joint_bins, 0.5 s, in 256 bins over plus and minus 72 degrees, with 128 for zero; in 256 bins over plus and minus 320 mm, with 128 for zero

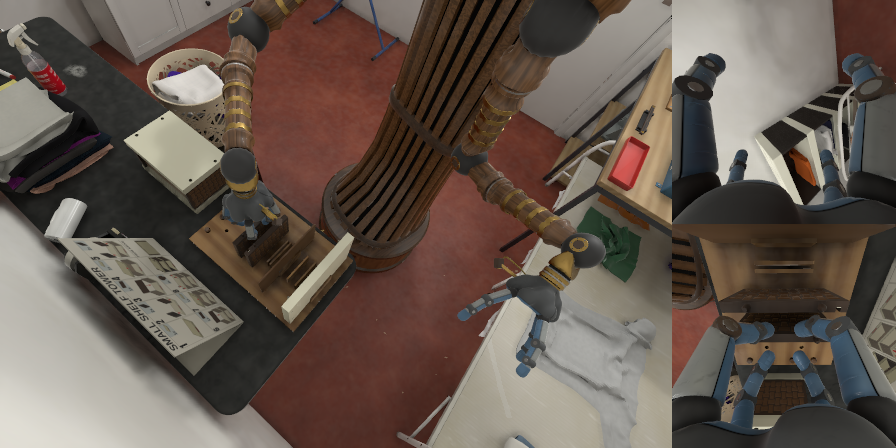R joints 20 56 -86 81 56 -88 92, 682 14 887, 0 0 -100, 86 -51 0, 48, tips 0 -33 179, 34 0 179, 0 34 179, -34 0 179. L joints 26 -8 50 123 54 -85 -21, 380 664 999, 81 14 -57, -40 -59 -70, 195, tips 0 110 179, 110 0 179, 0 -110 179, -110 0 179. Torso joints 479. Base. Camera 823 462 1803, -34 -29 -90, -80 60 10

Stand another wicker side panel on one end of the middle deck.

127 126 127 125 126 131 126 47 128 130 127 126 128 127 128 126 127 130 128 127 128 128 128 128 128 128 128 255 128 128 128 128 128 128 128 128 128 128 128 128 128 128 128 128
